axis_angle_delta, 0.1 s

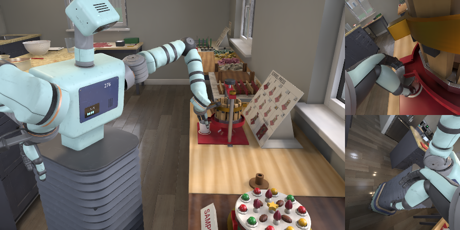R 318 -378 298, 0 0 -100, -97 25 0, 44, tips 13 11 105, 20 67 106, 6 68 106. L 291 504 53, 20 23 -95, 75 -66 0, 47, tips 13 -8 105, 20 -68 106, 6 -69 106. Base. Camera 838 -634 629, -50 77 -39, 84 54 -2

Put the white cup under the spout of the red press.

right position: 0.0 0.0 0.0; rotation: 0.33 0.94 -0.02 0.1; gripper: 4.4; thumb: 0.0 0.0 0.0; index: 0.0 0.0 0.0; middle: 0.0 0.0 0.0
left position: 0.1 0.1 -0.3; rotation: 0.36 -0.81 -0.46 0.1; gripper: 3.3; thumb: 0.0 -1.3 -0.1; index: -0.1 0.5 0.0; middle: 0.0 0.8 -0.1
base: 0.0 0.0 0.0
